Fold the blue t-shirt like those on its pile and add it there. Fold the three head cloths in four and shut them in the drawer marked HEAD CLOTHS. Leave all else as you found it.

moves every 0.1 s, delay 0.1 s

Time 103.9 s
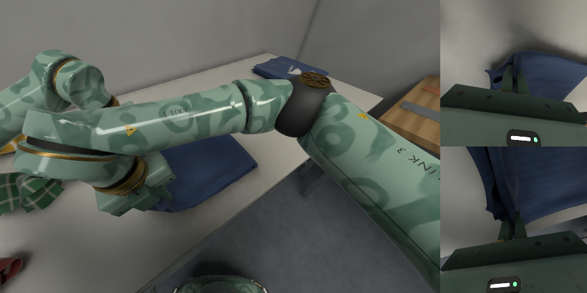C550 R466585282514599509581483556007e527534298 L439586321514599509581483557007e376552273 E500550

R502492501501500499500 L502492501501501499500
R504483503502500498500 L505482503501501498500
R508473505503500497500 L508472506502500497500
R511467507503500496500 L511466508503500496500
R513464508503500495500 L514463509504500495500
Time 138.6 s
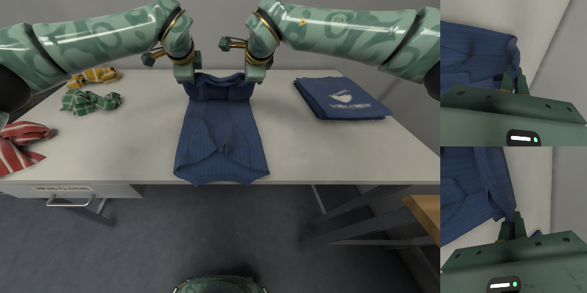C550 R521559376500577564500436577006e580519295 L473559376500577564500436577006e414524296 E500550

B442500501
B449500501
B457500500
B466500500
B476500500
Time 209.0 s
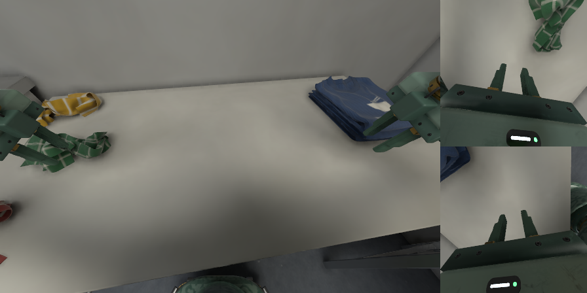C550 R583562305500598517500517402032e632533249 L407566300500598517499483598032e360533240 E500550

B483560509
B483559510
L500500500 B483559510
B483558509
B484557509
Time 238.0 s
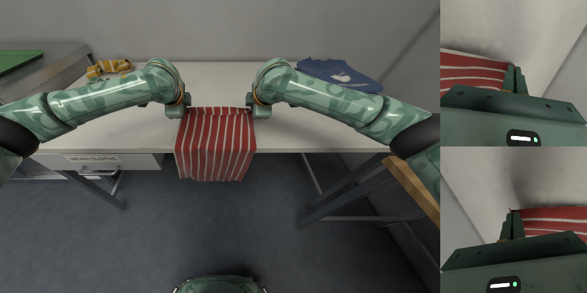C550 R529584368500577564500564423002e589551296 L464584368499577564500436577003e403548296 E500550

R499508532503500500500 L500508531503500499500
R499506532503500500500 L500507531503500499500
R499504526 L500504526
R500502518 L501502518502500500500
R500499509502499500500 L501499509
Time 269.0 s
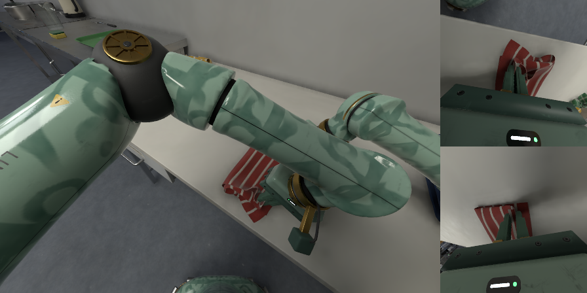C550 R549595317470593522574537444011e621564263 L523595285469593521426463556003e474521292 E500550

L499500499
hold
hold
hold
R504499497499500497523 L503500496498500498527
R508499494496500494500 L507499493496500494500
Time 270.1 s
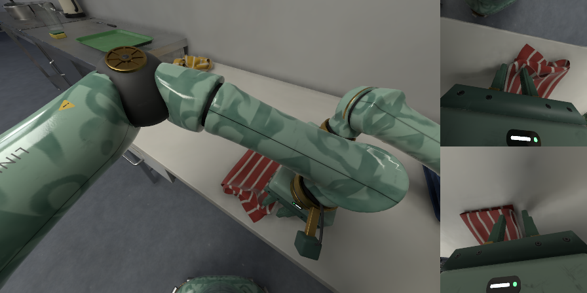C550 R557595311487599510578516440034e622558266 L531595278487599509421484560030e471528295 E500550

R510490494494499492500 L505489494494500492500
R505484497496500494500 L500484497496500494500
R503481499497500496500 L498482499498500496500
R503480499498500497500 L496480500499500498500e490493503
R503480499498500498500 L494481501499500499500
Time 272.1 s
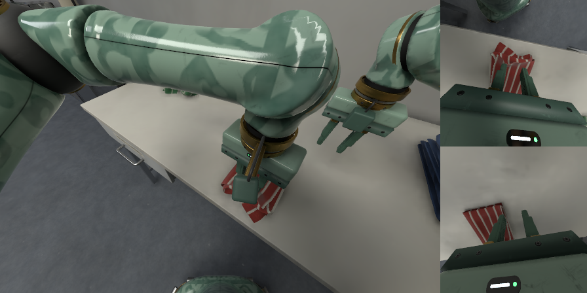C550 R566571310500600500580500440034e622538270 L511571286500600500420500561030e440517301 E500550

hold
hold
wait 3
L500499500
hold
L500499499
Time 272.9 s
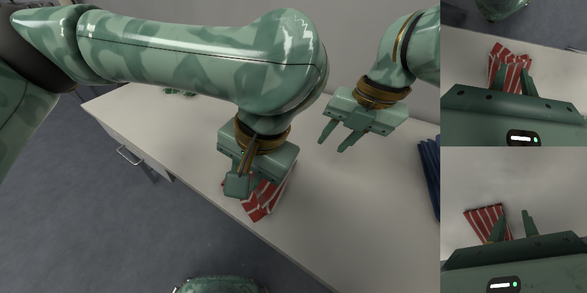C550 R567571310500600500580500440034e622538270 L510571286500600500420500561030e440517301 E500550

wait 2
R501498499501502500500 L492497504501503500500
R502496499502505500500 L483495509501505500500
R503494499502509500500 L472493514502508501500
R504493499502511501500 L464493517503510501500
R506493499503511501500 L461492519503511501500e460506497
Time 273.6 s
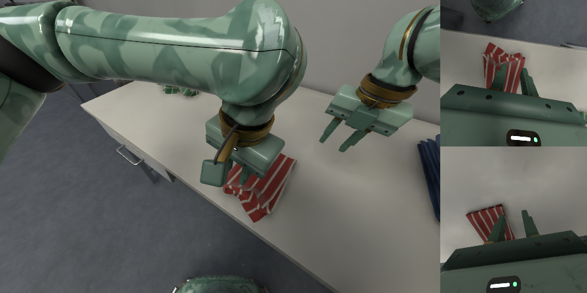C550 R568570310499600503574502432034e624537268 L501569290499600503426498568030e428517301 E500550

R506493499504512500500 L459492518503512501500e460509495
R506493499503512500500 L458492516504512501500
R506493498503512501500 L458493515504512501500
R506494498503512501500 L458494514503512502500
R506495499503512501500 L458496514503512502500
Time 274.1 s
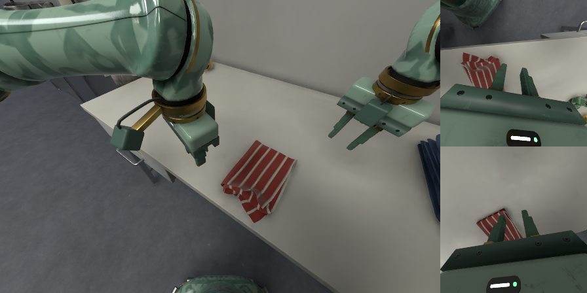C550 R571566310499600509557508418034e626535263 L479565299500600509443493582030e406521296 E500550

R506495499503512500500 L457497514504512502500e461514483
R506495499503512500500 L456498513504512502500e463517481
R507495499502512501500 L456498511502513502500e463516478
R507496498502513502500 L457499509501513502500e465515476
R507497499501513502500 L456500507501513503500e469514475
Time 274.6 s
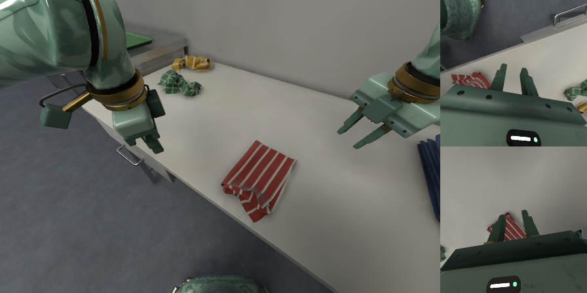C550 R575564309500599514537513408034e628533259 L456564306501599514463487592030e386529285 E500550

R508496499501513502500 L455500505501513503500
R508496500501513502500 L455499503501513503500
R508497500501512502500 L455499502501512502500
R508497500501512502500 L455500501501512502500
R508497500501512501500 L457500499501512503500
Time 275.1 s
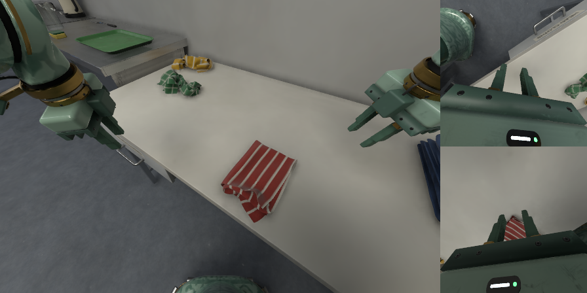C550 R579562309500599516514516402034e630533255 L433564308501599516486485598030e371536268 E500550

R507498500501510501500 L464500498501510503500
R505499500500507501500 L474500499501507502500
R503500500500504501500 L487500499
L496499499500501500500
hold
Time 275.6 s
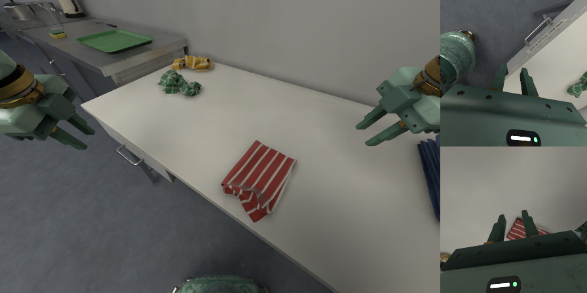C550 R581562310500599517499517401034e631533254 L419564308500599517500483599030e366538258 E500550

hold
hold
B501503499
B503508496
B506513493
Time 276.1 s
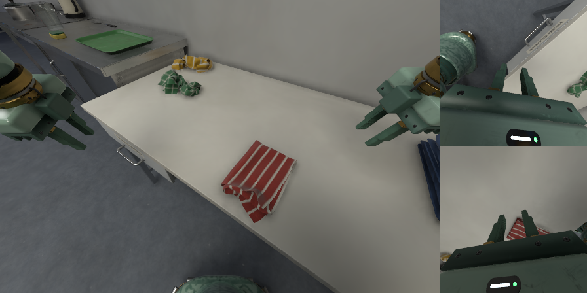C550 R581562310500599517500517401034e630533254 L419564308500599517500483599030e365538259 E500550

B508519490
B510525487
B512530484
L499500500 B514535482
B516540479
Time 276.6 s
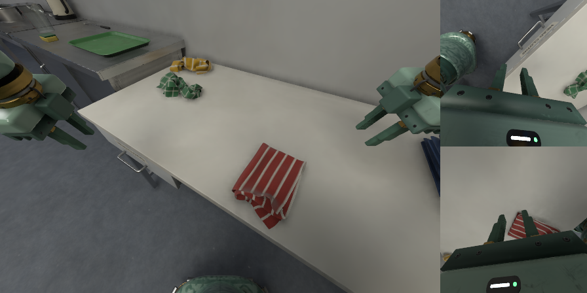C550 R581562310500599517500517401034e630533254 L419564308500599517500483599030e365538259 E500550

R499499500 B519545476
B521549474
B522553472
B523556471
B525559469
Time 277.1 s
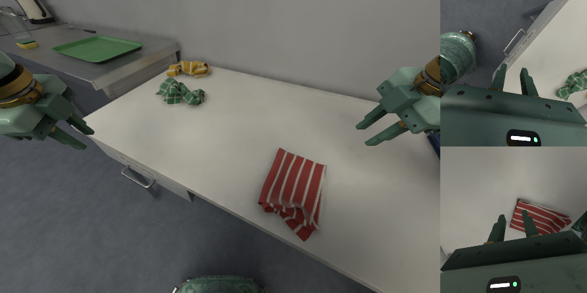C550 R581562310500599517500517401034e630533254 L419564308500599517500483599030e366538259 E500550

B526561468
B527563467
B528565466
B528567465
B528567464
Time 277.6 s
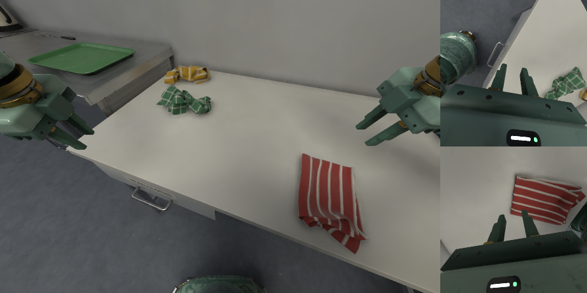C550 R581562310500599517500517401034e630533254 L419564308500599517500483599030e366538259 E500550

B529567464
B529567465
B528566466
B527564466
B527563467
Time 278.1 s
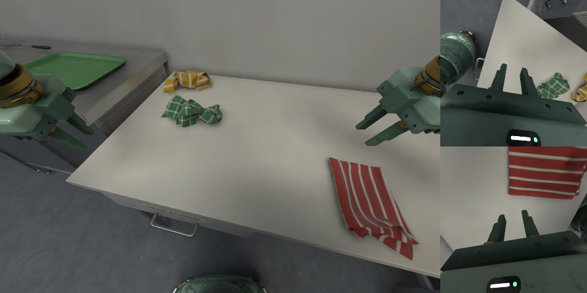C550 R581561310500599517500517401034e631533254 L419564308500599517500483599030e366538259 E500550

B526561468
B524558469
B523554471
B521551473
B519547476
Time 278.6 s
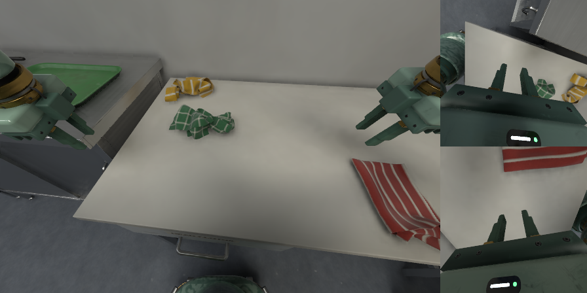C550 R581562310500599517500517401034e630533254 L419564308500599517500483599030e366538259 E500550

B518543478
B516538480
B514533482
B511528485
B509523488
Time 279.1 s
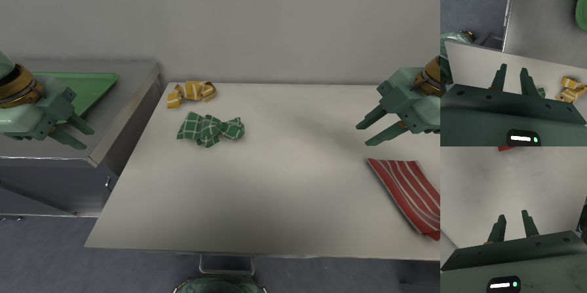C550 R581562310500599517500517401034e631533254 L419564308500599517500483599030e366538258 E500550

B507517492
B505511495
B502505497
hold
hold
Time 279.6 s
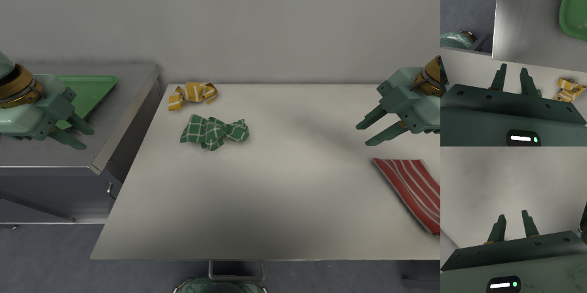C550 R581562310500599517500517401034e630533254 L419564308500599517500483599030e366538259 E500550

hold
hold
hold
R492500502500502500500 L506499502500500500506
R482500505499505501500 L512500505499500500500
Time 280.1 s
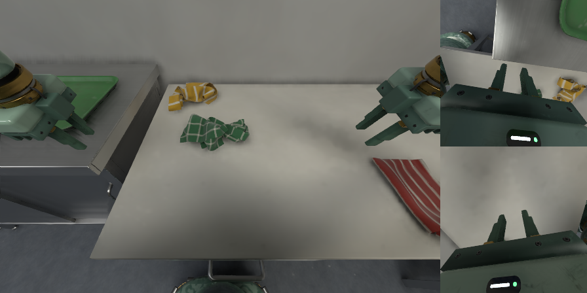C550 R580562310500599517498517401034e630532255 L420564309500599517500483599036e366538260 E500550

R471501509498508501500 L519501510
R463502511498510501500 L524500512498500500500
R460503512499511501500 L526501513498500500500
R460504512499511502500 L525501514498500500500
R459505511498511502500 L525502513
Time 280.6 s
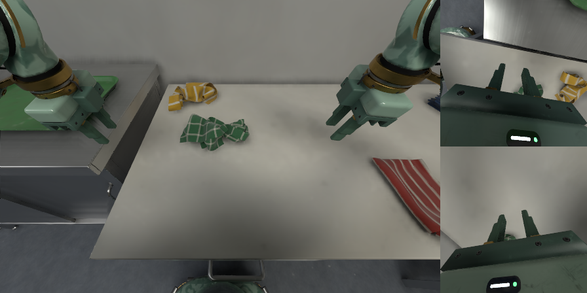C550 R561563316501599514481514403034e620529272 L432565315500599513500487599036e374536273 E500550

R459506512498511502500 L524502513499500500500
R460506512499511502500 L523503514498500500500
R460507512499511502500 L523503514
R460507512498511502500 L523503514499500500500
R460508512498511502500 L522504514498500499500
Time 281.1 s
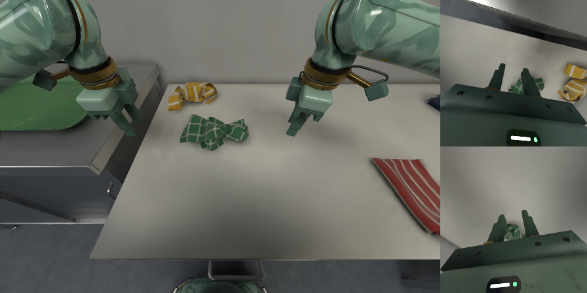C550 R540567323501600509461509409034e604525288 L444566323499600510500490600036e385536285 E500550

R460509512499511502500 L520506514498500499500e521507517
R460510512498511501500 L520508514498500500500
R461511512498511501500 L519510514
R462513512498511501500 L518513514499500500500
R462515511498511502500e465510514 L518516514498500499500
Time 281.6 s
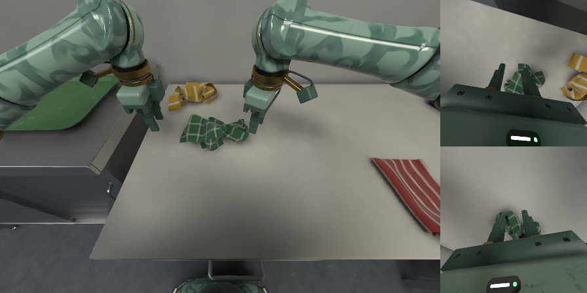C550 R519573329501600505442505418034e584525298 L455571331499600506500494600036e396539293 E500550

R462516512498511502500e463513513 L517518515498500499500
R463517512498511501500 L516520515498500500500
R465518511498511501500 L515520514498500500500
R471514509499509501500 L512517512
R479510506499506501500 L508512508500500500500
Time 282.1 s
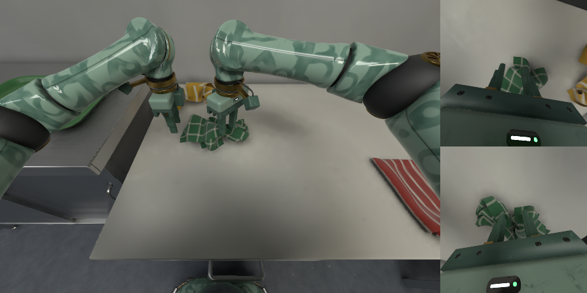C550 R500582335500600500428500431034e564530303 L463582338500600501500499600036e407546297 E500550

R489505503500503501500 L504506504
R497502501
hold
hold
L499505499500498500500
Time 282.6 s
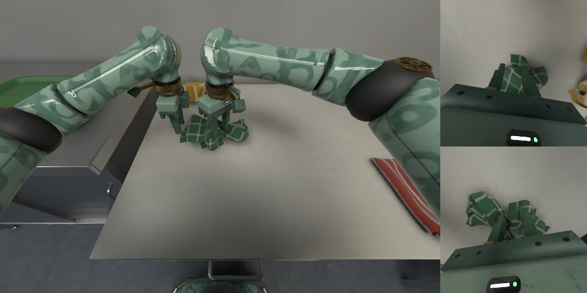C550 R497583337500600500426500433034e562531303 L464583340500600501500499600036e408548298 E500550

L499512500500496500500
L498520500500493500500
L498523500500491500500e499519496
L498521499500492499500
L499515499500494500500
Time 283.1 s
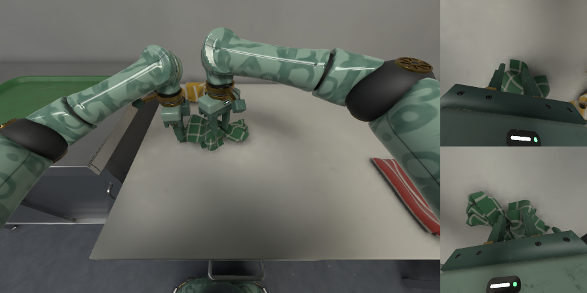C550 R498583336500600500426500433034e562531303 L463593340500600501488500599036e408555296 E500550

L499507500
L500502500
hold
hold
L500500499
L500503499
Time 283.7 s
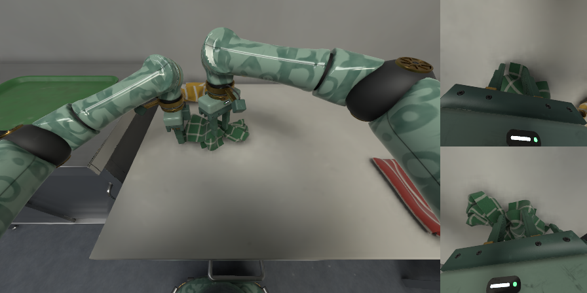C550 R498583336500600500426500433034e562531303 L463595340500600501485499599036e408556296 E500550

L500507499
L500508499
L500506499
L500504500
L500504500
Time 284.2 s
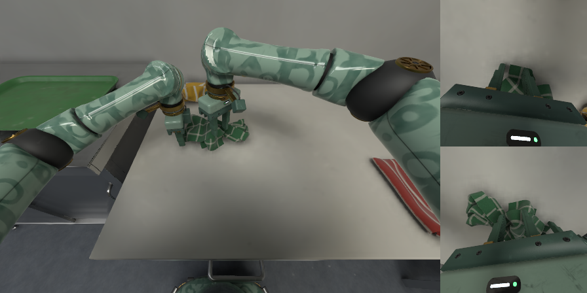C550 R498583337500600500426500433034e562531304 L463598340500600501485499599036e408558296 E500550

L500503499
hold
hold
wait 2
L500502499499500499493
hold
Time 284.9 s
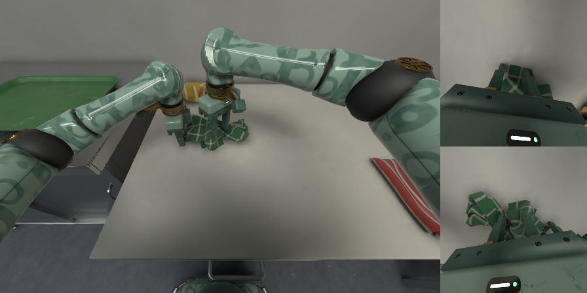C550 R497583337500600500426500433034e562531304 L463598340500600501485499599031e408559296 E500550

L500502499499500500493
hold
L500503499500500500493
hold
L500502499499500500493
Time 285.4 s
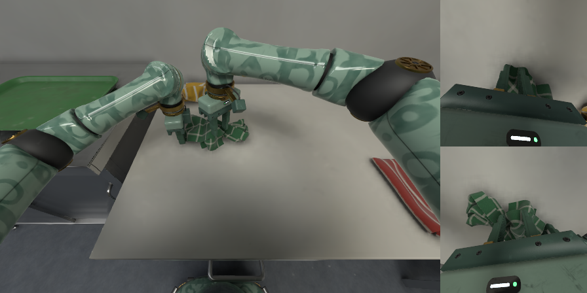C550 R498583337500600500426500433034e562531304 L463598340500600502485498599018e408559295 E500550

hold
L500503499499500500496
hold
L500503499500500500497
hold
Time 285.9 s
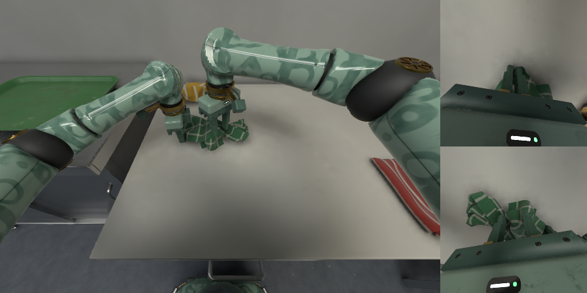C550 R498583337500600500426500433034e562531304 L463598340500600501485499599002e408559296 E500550

L500502498
hold
L500503499499500500497
hold
hold
L500502499500500500504
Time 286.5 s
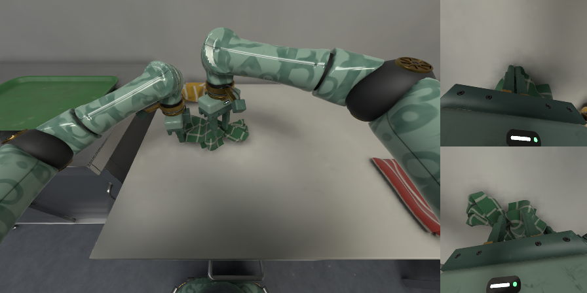C550 R498583337500600500426500433034e562531304 L463598340501600501485499599002e408559296 E500550

hold
hold
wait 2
L499496499499501501500
L497488499499502501500
L495477500499503500500
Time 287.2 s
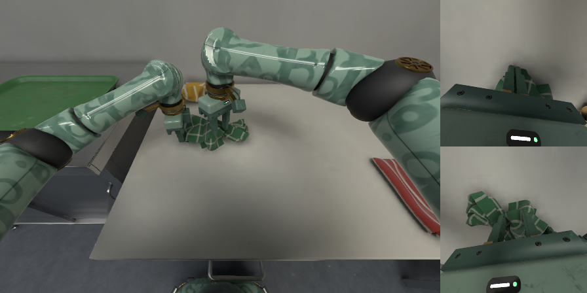C550 R498583336500600500426500433034e562531303 L463596340500600501486499599002e407557296 E500550

L492470501499503500500
L489468502499503500500
L486469502499504501500
L484471503500504501500
L481473504500503500500
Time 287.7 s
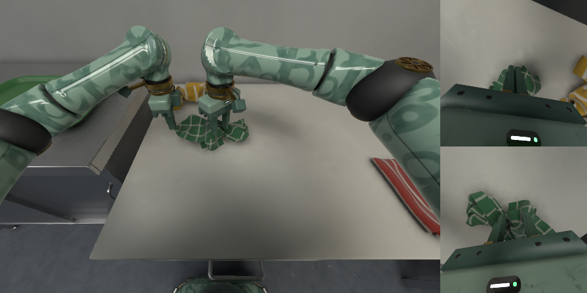C550 R498583336500600500426500433034e562531303 L456581341499600500493500600002e404545296 E500550

L478475504500503500500
L476477504500503500500
L475479505500503500500
L475482505500503500500
L478486505500503500500
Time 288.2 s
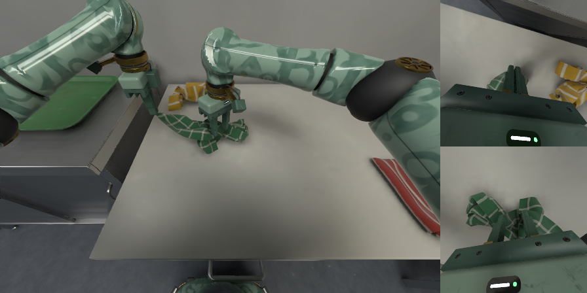C550 R498583336500600500426500433034e562531303 L444569344500600500499500600002e398537294 E500550

L484490503
L491495501
hold
hold
hold
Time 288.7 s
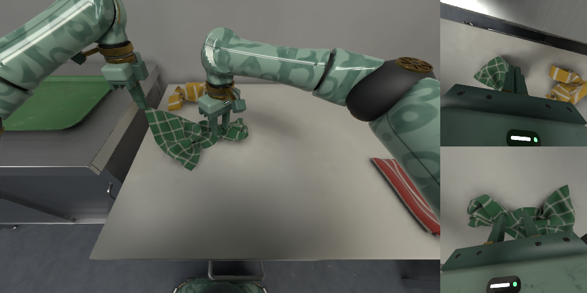C550 R498583336500600500426500433034e562531303 L439567345500600500500500600002e396536293 E500550

hold
hold
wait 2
R499499498
R496497494500499500500
R491495489500497500500
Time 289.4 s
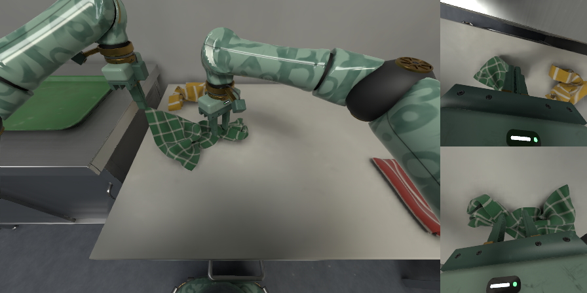C550 R497583336500600500426500433034e562531303 L439567345500600500500500600002e396536293 E500550

R485494482500496500500
R481494476500495500500
R478496473500494500500
R477498474500493500500
R477501475500492500500
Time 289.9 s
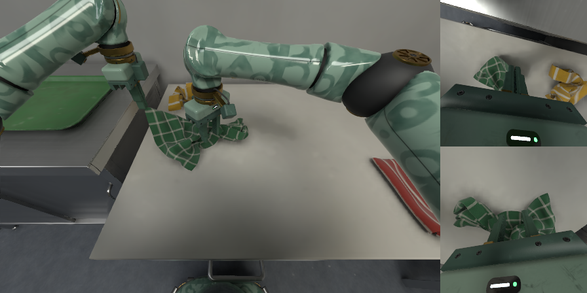C550 R488581325500600500432500426034e556528303 L439567345500600500500500600002e396536293 E500550

R477503475500491500500
R477507476500491500500
R478512478500490500500
R484520484500491500500
R491525491500493500500
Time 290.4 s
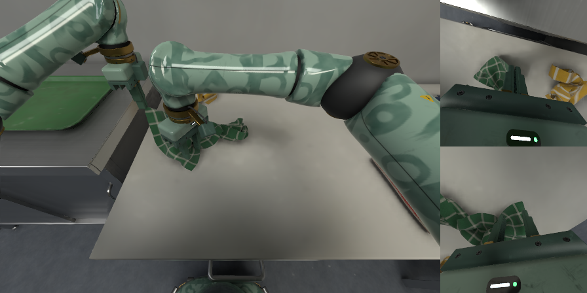C550 R476585313500600500446500416034e547532303 L439567345500600500500500600002e396536293 E500550

R497523496
R499518498
R500510499
hold
hold
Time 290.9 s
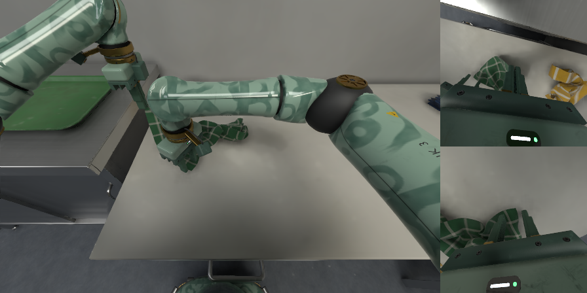C550 R474595312500600500450500414034e546537303 L439567345500600500500500600002e396536293 E500550

hold
R501502499
R502507499
R502509499
R501508499
R500506499
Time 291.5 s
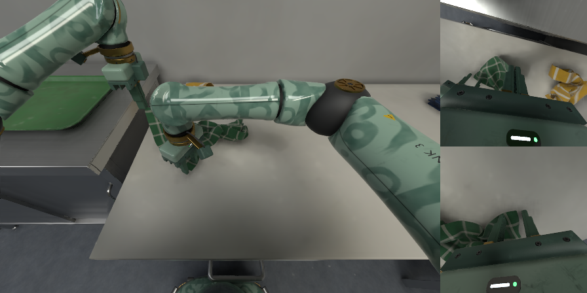C550 R475598312500600500450500414034e546539303 L439567345500600500500500600002e396536293 E500550

R500504499
hold
hold
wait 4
R500502499500500500493
L500499500
